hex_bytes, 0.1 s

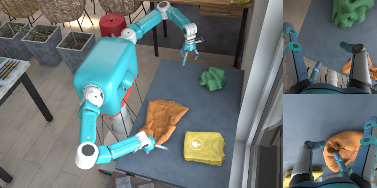R -101 1327 797, 14 91 40, 28 -42 86, 32, tips 0 -23 123, 96 0 108, 0 23 123, -93 0 112. L 181 1169 1352, 0 100 0, 87 0 -49, 70, tips 0 42 123, 96 0 109, 0 -42 123, -96 0 109. Base. Camera 1369, -9 74 67, 99 12 0

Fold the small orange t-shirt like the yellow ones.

8027B07D0800800800BEC80080080080080080080080080080080080080080080080080080071D800800800800800800800800800800800800800800800
